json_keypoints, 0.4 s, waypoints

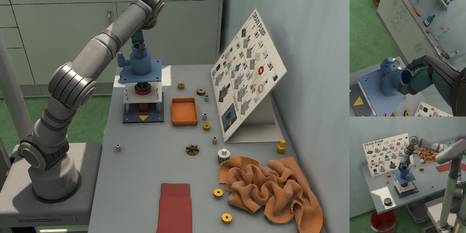R 319 291 238, 0 0 -100, -33 94 0, 41, tips 12 13 104, 19 66 106, 4 67 105. Base. Camera 410 -754 809, 1 77 -63, 100 -3 -1
{"arm": {"points": [319.6, 291.7, 358.1, 329.5, 262.7, 238.2, 309.3, 319.8, 238.0], "thumb": [12.5, 13.1, 104.5], "index": [18.6, 65.9, 105.5], "middle": [4.0, 66.6, 105.3]}, "base": [0.0, 0.0, 0.000]}

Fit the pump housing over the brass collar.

{"arm": {"points": [319.6, 300.4, 339.0, 328.0, 278.9, 219.0, 312.1, 321.7, 218.9], "thumb": [14.5, 32.1, 100.5], "index": [17.7, 52.9, 103.5], "middle": [3.5, 59.5, 103.8]}, "base": [0.9, -0.6, 0.000]}
